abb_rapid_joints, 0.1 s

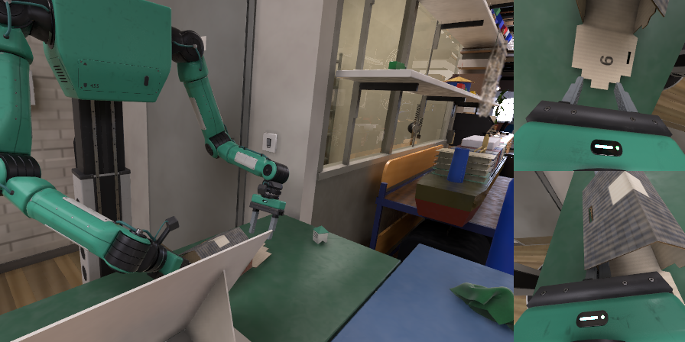R joints 14 8 -33 66 -107 69 86, 467 31 35, -18 80 -57, 98 20 -2, 1. L joints -1 24 -7 91 43 -80 -74, 468 309 53, 8 -33 -94, -98 -20 -1, 60. Torso joints 892. Base. Camera 1081 -341 488, -69 69 -24, 69 72 7
T_ROB_R: MoveAbsJ [14.5,7.6,-33.2,66.0,-107.4,69.2,86.5], vmax, fine, tool0;
T_ROB_R: g_MoveTo 1.4;
T_ROB_L: MoveAbsJ [-1.2,24.0,-6.5,91.2,42.9,-80.5,-74.4], vmax, fine, tool0;
T_ROB_L: g_MoveTo 60.3;
Set_torso [892.4];
Set_base [0.0,0.0,0.0];

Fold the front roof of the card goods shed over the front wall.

T_ROB_R: MoveAbsJ [14.5,7.6,-33.3,65.8,-107.7,69.0,86.5], vmax, fine, tool0;
T_ROB_R: g_MoveTo 0.0;
T_ROB_L: MoveAbsJ [-1.2,23.5,-6.6,88.9,42.6,-78.9,-75.8], vmax, fine, tool0;
Set_base [-0.1,0.1,0.0];
